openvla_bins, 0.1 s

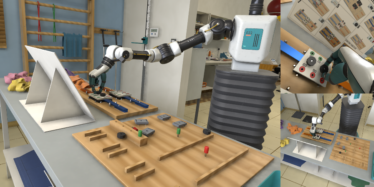R -219 -14 1055, -7 97 24, -77 10 -63, 9, tips 10 30 125, 18 63 126, 7 45 69, -10 42 62, -21 41 56. Base. Camera 315, 7 -97 -24

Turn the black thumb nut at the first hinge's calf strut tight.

128 128 128 128 128 128 0 127 122 129 127 134 130 128 128 128 128 128 128 128 128 128 128 128 128
